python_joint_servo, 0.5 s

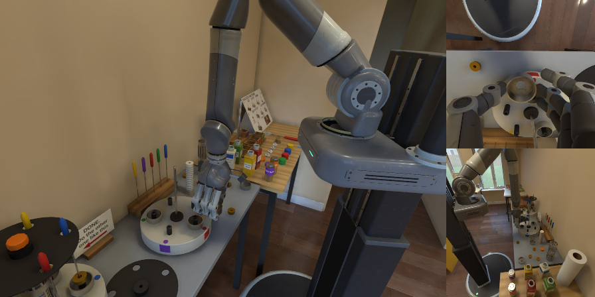R joints 2 44 -1 134 18 3 -87, 410 -15 142, 0 0 -100, 42 91 0, 50, tips 0 -37 176, 30 44 178, 0 37 178, -30 44 178. Torso joints 933. Base. Camera 369 643 677, 3 -90 -44, -100 -6 5
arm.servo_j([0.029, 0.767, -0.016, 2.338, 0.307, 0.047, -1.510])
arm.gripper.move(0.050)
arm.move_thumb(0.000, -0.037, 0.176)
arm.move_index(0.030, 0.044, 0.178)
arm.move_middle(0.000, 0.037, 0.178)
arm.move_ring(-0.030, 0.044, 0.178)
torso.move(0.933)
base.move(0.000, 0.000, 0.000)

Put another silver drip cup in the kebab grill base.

arm.servo_j([-0.282, 0.818, -0.235, 2.012, 0.391, 0.433, -1.503])
arm.gripper.move(0.035)
arm.move_thumb(0.000, -0.028, 0.174)
arm.move_middle(0.000, 0.023, 0.176)
